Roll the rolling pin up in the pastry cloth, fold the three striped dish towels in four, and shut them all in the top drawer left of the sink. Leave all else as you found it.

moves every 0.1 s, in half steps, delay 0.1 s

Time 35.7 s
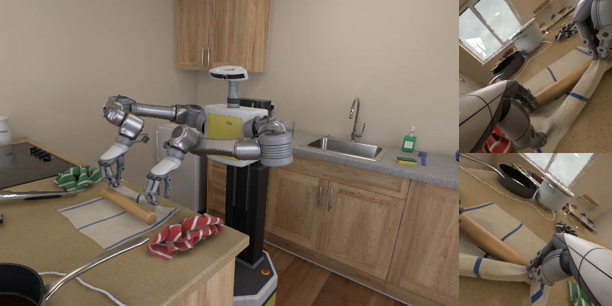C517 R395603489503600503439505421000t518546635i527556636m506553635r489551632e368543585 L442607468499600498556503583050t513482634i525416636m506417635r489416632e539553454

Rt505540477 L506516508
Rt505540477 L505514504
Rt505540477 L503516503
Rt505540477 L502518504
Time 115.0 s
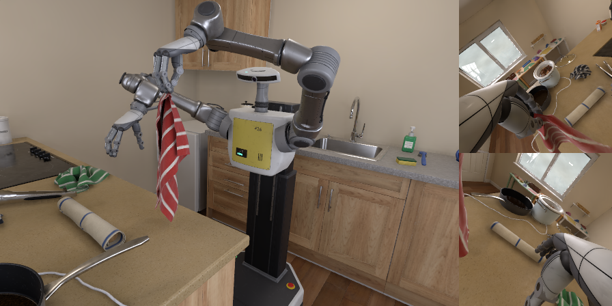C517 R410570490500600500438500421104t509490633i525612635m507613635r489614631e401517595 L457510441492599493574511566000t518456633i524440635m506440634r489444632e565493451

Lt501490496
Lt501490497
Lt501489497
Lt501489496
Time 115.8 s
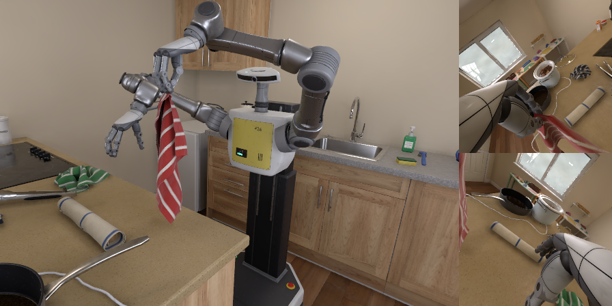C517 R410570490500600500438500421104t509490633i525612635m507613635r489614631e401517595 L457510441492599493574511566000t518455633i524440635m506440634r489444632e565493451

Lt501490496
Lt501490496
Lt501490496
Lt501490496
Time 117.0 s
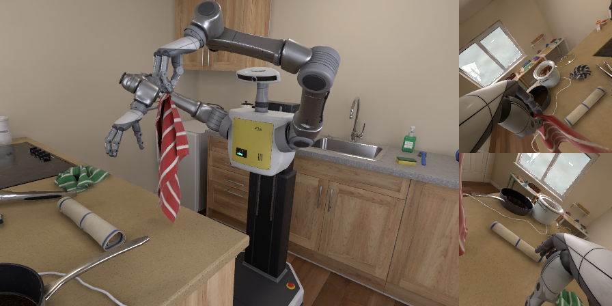C517 R410570490500600500438500421104t509490633i525612635m507613635r489614631e401517595 L457510441492599493574511566000t518455633i524440635m506440634r489444632e565493451

Rt500503501i500496501m500498500r500497500 Lt501490496
R504500498497500495500t501507501i500493501m500495500r500494500 L506496500497508500500t501490496
R505500497492498491500t502510500i500490500m500492500r500491500 L506494500494518500500t501490496
R507502495491498489500t502510500i500490500m500490500r500490500 L505494497494524500500t501490497
R510502495492498488500t502509500i500490500m500489500r500490500 L505496497494524500500t501490497
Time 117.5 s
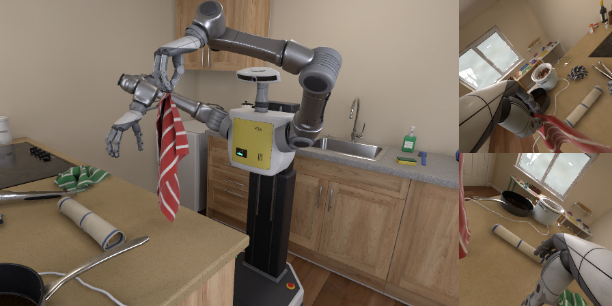C517 R410571489505600496439500421089t510499634i525602635m507606635r489605631e400518596 L458510440491599491579513560000t518456633i524440635m506440634r489444632e566494451

R508502494491498487500t502510500i500490500m500489500r500490500 L507494498493524502500t501490496
R507502495491498487500t502511500i500490500m500490500r500490500e498508506 L507494498493524502500t501490496
R507502495492498488500t502510500i500490500m500490500r500489500 L505494497495524503500t501490496
R508502494491500489500t502510500i500489500m500490500r500489500 L505494497495522503500t501490496
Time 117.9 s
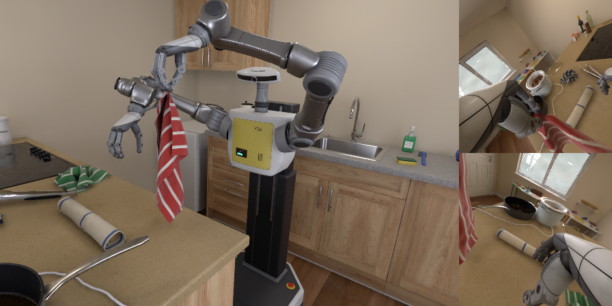C517 R412571488514599491440501420063t512512634i525589636m507592635r489592631e400520598 L458509439489599488589516544000t518455633i524440635m506440634r489444632e569497448

R508504494489500488500t501508500i500495500m500490500r500495500 L504496498494522500500t501490496e507510492
R507504495491498487500t500502500i500496500m500495500r500495500 L506496500494524500500t501490496
R507502495491498487500t500502500m500496500 L506494500493524502500t501490496
R508502494491498487500i500497500m500499500 L505494497493524502500t501490496
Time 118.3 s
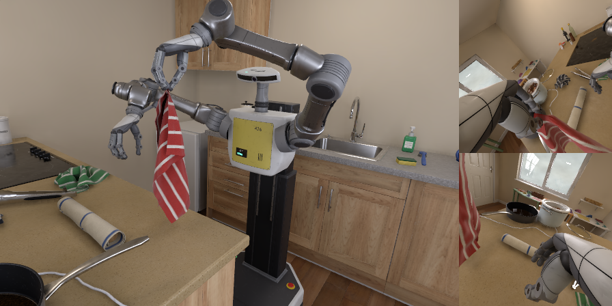C517 R413572486523596484441501419046t513519634i525581636m507582635r489583631e399522600 L458508439485598485595518527000t518455633i524440635m506440634r489444632e571499446

R508504494492498488500t500499500i500499500 L505494497493524502500t501490496
R508504494492498488500t499500500 L505496497496524502500t501490496
R508504494489498488500t500501500i500501500 L505496497496522502500t501490496
R508504494489498488500m500499500 L505496497494522500500t500490497
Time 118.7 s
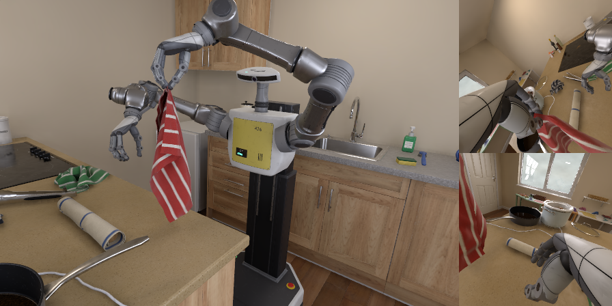C517 R415573484532592478442501418045t513519634i525580636m507581635r489582631e398525602 L458507438481597484598520509000t518455633i524440635m506441634r489444632e572502444

R508504494492498488500 L506496500493524502500t500490497
R510504495492500488500 L506496500493524502500t501490496
R510504495491500487500 L505496497494524500500t500490496
R508504494491498487500 L505496497494524500500t500490496e493508496
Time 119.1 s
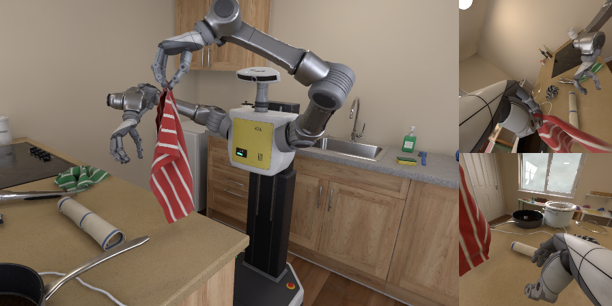C517 R416574482540587473443500418044t514521634i525580636m507580635r489582631e397529603 L459507437478596482597521491000t518455633i524439635m506440634r489444632e572504442

R507504492489498488500 L504498498494522500500t500490496
R508506494491498489500 L504496498493522502500t500490496
R510506495492498488500 L506498500493524499500t500490496
R509504492492498488500 L506498500491522498500t500490496
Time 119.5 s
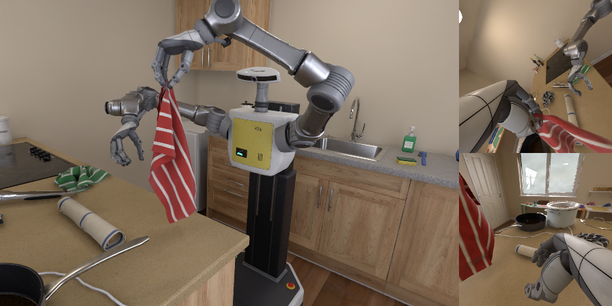C517 R418575481548582468444500417043t514521634i525580636m507580635r489582631e396533604 L459506436474595482594521473000t518455633i524439635m506441634r489444632e571506441

R509504492494498489500 L504496498490522496500t500490496
R509506492494498489500 L504496498490522496500t500490496
R509506492494498489500 L504496498490522496500t500490496
R509506492494498489500 L504498498491522495500t500490496
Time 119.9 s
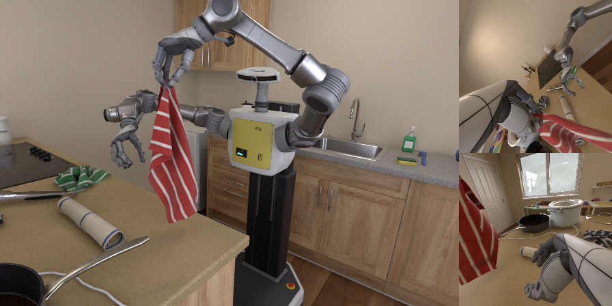C517 R419577479555576465446500416043t514521634i525580636m507580635r489582631e395537604 L459506436473594479588516456000t518455633i524439635m506441634r489444632e568507441

R508504491494496489500 L504498498491522495500t500490496
R508506491494498489500 L503498500490522496500t500490496
R509506492492498488500 L504496498490520496500t500490496
R511506494494498489500 L506496500490520496500t500490496
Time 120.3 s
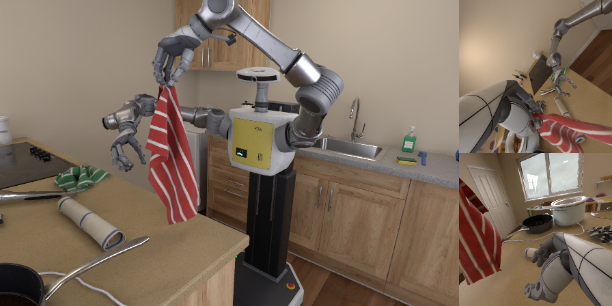C517 R421578476562569462447501415043t514521634i525580636m507580635r489582631e394542604 L459506435472593477580510441000t518455633i524439635m506441634r489444632e564508441

R509506492494498489500 L504496501490522496500t500490496
R511506491494498489500 L504498498490522496500t500490496
R511506491494498489500 L504498498488522495500t500490496e474494512
R511506491492498491500 L504498498488522495500t500490497
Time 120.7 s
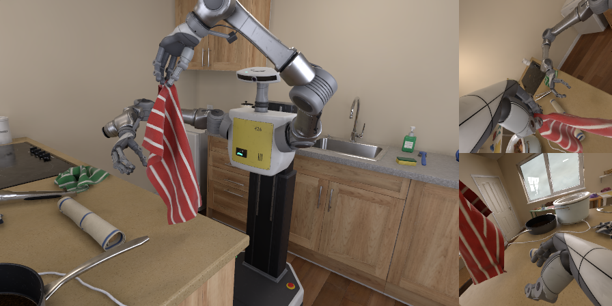C517 R423579474568562461449501414043t514521634i525580636m507580635r489582631e393548603 L459505434470592474570503428000t518455633i524439635m506441634r489444632e560508442

R511506491492498488500e498532487 L506496500490522496500t500490497
R509506492492498488500e498534490 L504496501491522495500t500490496
R509508489494498489500 L504498498491520495500t500491496i499509497
R509508489494498489500 L504498498490520496500t500491496
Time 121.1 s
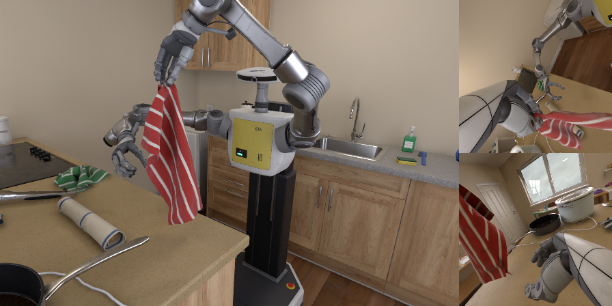C517 R424581472573554459451501413043t514521634i525580636m507580635r489582631e392554602 L459505434469591473557495418000t518455633i524439635m506441634r489444632e555506445

R511508491494498489500 L504500498490522496500t500491496
R511506491494498489500 L506498500490522496500t500490496
R511506491494498489500e502556486 L504498501490522496500t500490497
R511506491492498491500e503558484 L506498500490520496500t500490497
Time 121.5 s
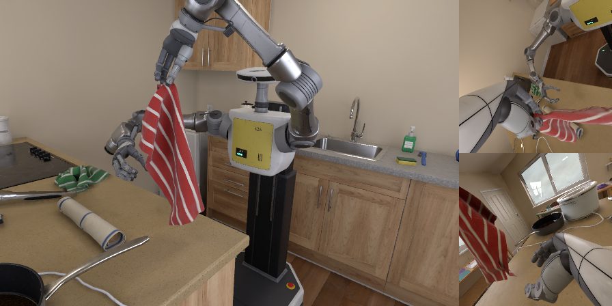C517 R426582470578547458452501412043t514521634i525580636m507580635r489582631e392562600 L459505433466590471543487410000t518455633i525440635m506441634r489444632e551506447

R508504494495498493500e503542487 L504500498493512496500t500490497
Lt500490496
Lt500490496
R504498501 L506498502500500500500t500490496
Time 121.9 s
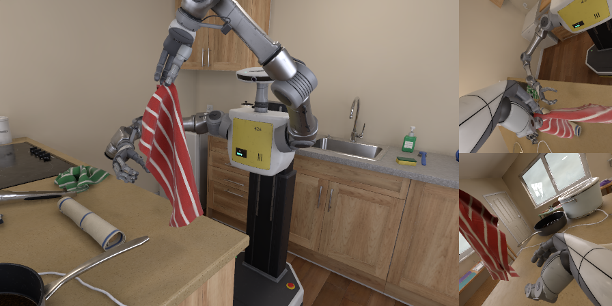C517 R427583469580542458453500412043t514521634i525580636m507580635r489582631e392570599 L459505433466589470535483408000t518455633i525440635m506441634r489444632e548505448

Lt500490496
Lt500490496
Lt500490496
Lt500490496
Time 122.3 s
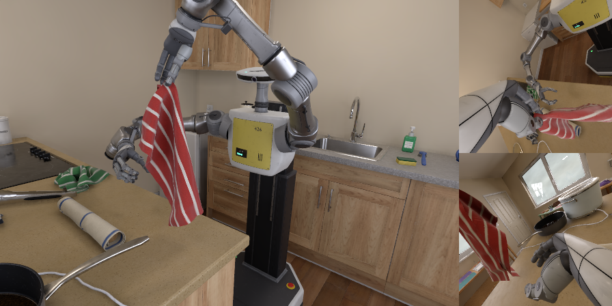C517 R427583469580542458453500412043t514521634i525580636m507580635r489582631e392570599 L459505433466589470535483408000t518455633i525440635m506441634r489444632e548505448

Lt500490496
Lt500490496
Lt500490496
Lt500490496
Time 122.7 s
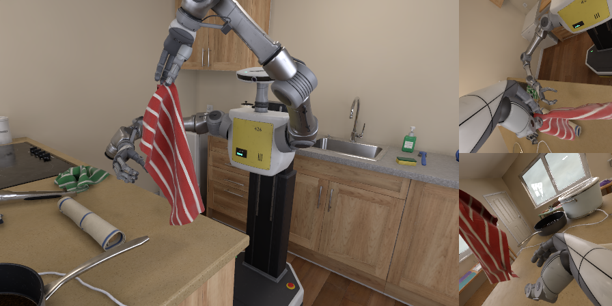C517 R427583469580542458453500412043t514521634i525580636m507580635r489582631e393570599 L459505433466589470535483408000t518455633i525440635m506441634r489444632e548505448

Lt500490496
Lt500490496
Lt500490496
Lt500490496
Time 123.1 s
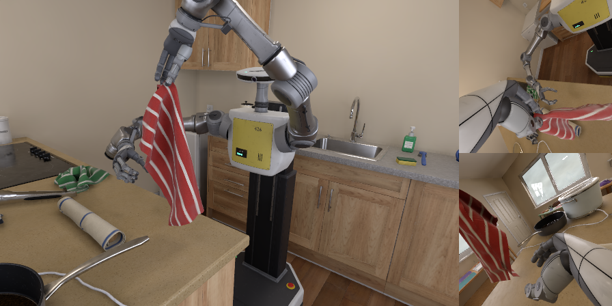C517 R427583469580542458453500412043t514521634i525580636m507580635r489582631e393570599 L459505433466589470535483408000t518455633i525440635m506441634r489444632e548505448

Lt500490496
Lt500490496
Lt500490496
Lt500490496
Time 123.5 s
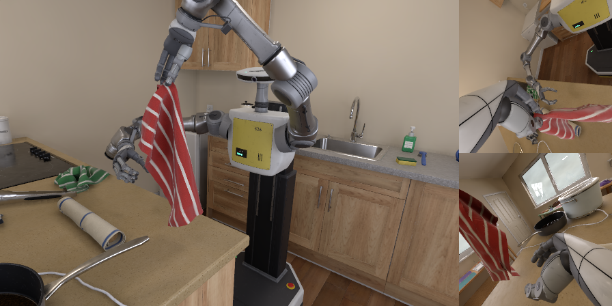C517 R427583469580542458453500412043t514521634i525580636m507580635r489582631e393570599 L459505433466589470535483408000t518455633i525440635m506441634r489444632e548505448

Lt500490496
Lt500490496
Lt500490496
Lt500490496
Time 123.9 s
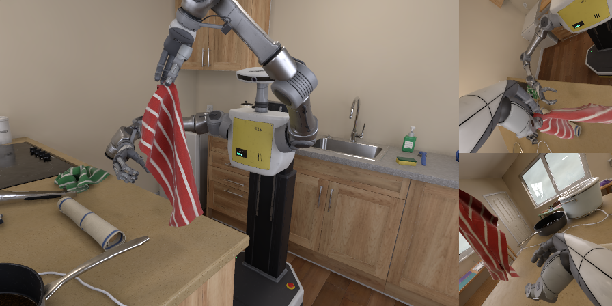C517 R427583469580542458453500412043t514521634i525580636m507580635r489582631e392570599 L459505433466589470535483408000t518455633i525440635m506441634r489444632e548505448

Lt500490496
Lt500490496
Lt500490496
Lt500490496
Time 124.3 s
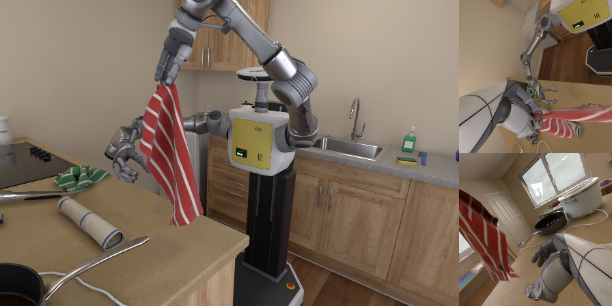C517 R427583469580542458453500412043t514521634i525580636m507580635r489582631e393570599 L459505433466589470535483408000t518455633i525440635m506441634r489444632e548505448

Lt500490496
Lt500490496
Lt500490496
Lt500490496
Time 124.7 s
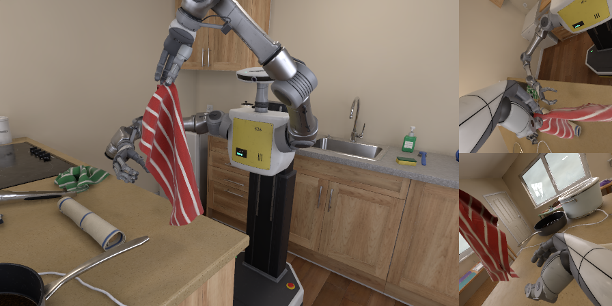C517 R427583469580542458453500412043t514521634i525580636m507580635r489582631e393570599 L459505433466589470535483408000t518455633i525440635m506441634r489444632e548505448

Lt500490496
Lt500490496
Lt500490496
Lt500490496
Lt500490496
Lt500490496
Lt500490496
Lt500490496
R504490498500502500500 Lt500490496
R506458490498512499500e498474490 Lt500490496
R509426481497522497500 Lt500490496
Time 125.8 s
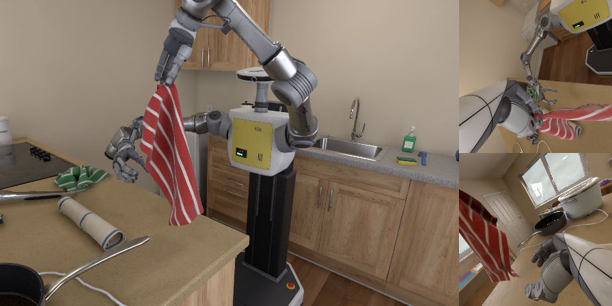C517 R427583468580542457453500412043t514521634i525580636m507580635r489582631e392570599 L459505433466589470535483408000t518455633i525440635m506441634r489444632e548505448

R512414476497528497500 Lt500490496
R514420475497526497500 Lt500490496
R512428474497524497500 Lt500490496
R511438475498524496500e525360471 Lt500490496
